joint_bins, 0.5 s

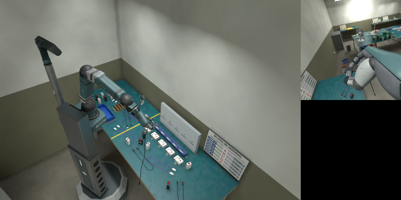R joints 94 6 101 17 65, 57 -619 642, 51 -56 -65, -76 -64 -4, 5, tips 16 31 109, 18 56 111, 6 45 63. Torso joints 819. Base. Camera -712 -1093 1617, 64 42 -65, 56 -83 1

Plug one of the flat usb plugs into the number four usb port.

127 128 128 128 128 0 128 127 129 128 128 128 128 128 128 128 129 128 122
